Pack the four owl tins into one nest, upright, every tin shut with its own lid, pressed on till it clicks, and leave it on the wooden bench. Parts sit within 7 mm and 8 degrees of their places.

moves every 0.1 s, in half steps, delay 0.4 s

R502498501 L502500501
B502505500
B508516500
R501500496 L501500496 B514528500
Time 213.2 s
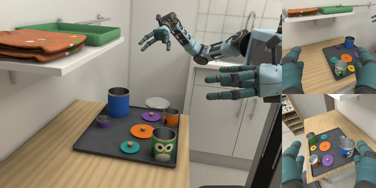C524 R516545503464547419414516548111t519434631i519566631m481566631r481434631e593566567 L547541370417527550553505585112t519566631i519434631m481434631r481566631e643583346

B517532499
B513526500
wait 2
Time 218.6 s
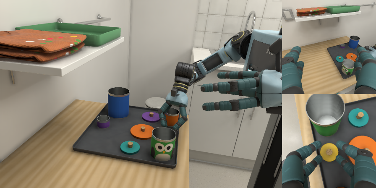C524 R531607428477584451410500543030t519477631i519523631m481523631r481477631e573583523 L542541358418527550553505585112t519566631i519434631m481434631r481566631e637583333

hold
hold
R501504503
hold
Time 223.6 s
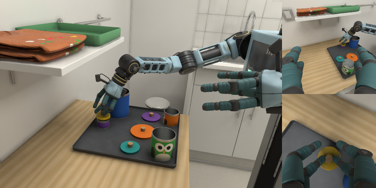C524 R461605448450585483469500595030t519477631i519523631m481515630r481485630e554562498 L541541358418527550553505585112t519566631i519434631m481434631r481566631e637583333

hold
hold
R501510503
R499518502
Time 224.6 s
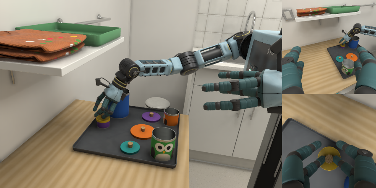C524 R461608448449584483469500595030t519477631i519523631m481515629r481486629e555563497 L542541358417527550553505585112t519566631i519434631m481434631r481566631e637583333

R499530504
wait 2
R501512504
R503494505
R506474502500500500500
R513456498
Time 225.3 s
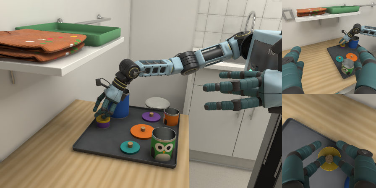C524 R461608448449584483468500595030t519477631i519523631m481515629r481486629e555563496 L542541358417527550553505585112t519566631i519434631m481434631r481566631e637583333

R540440487499492502500
R572432477499484502500e511520545
R605438473500476500500r500513495e519534559
R628446474500468500500e527540567
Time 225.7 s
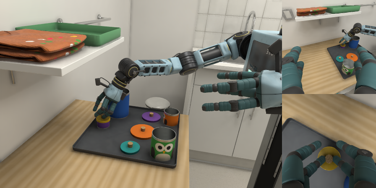C524 R461606448450585483469500595030t519477631i519523631m481515630r481485630e555563498 L541541358418527550553505585112t519566631i519434631m481434631r481566631e637583333

R642456482500464500500e533540575
R650464491500460500500e536536579
R655470501501458498500e540532580
R656476510501456498500e542526578
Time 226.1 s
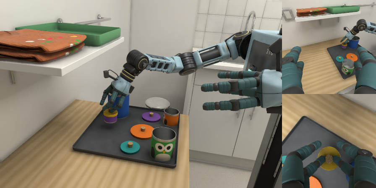C524 R472597445450584479461500592030t519477631i519523631m481515630r481485630e556565504 L542541358418527550553505585112t519566631i519434631m481434631r481566631e637583333

R653480519501458496500e544522579
R648484524501460498500e547516576
R634486528501468496500
R615488528501474498500
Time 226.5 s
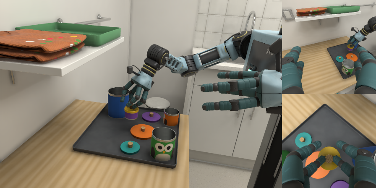C524 R497591443455584468441499581030t519477631i519523631m481515630r481485630e563573519 L542541358418527550553505585112t519566631i519434631m481434631r481566631e637583333

R589488524501480498500
R565490521
R540494513501492498500
hold
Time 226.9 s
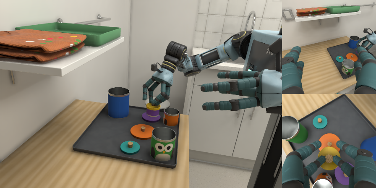C524 R518589447462584461427499569030t519477631i519523631m481515630r481485630e570575531 L542541358418527550553505585112t519566631i519434631m481434631r481566631e637583333

hold
hold
hold
R512500514
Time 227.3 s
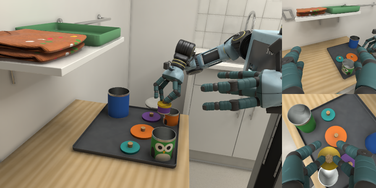C524 R526588449464584459424499565030t519477631i519523631m481515630r481485630e572574535 L542541358418527550553505585112t519566631i519434631m481434631r481566631e637583333

R525502527
R540506544
R550510554
R548518553
R542526545
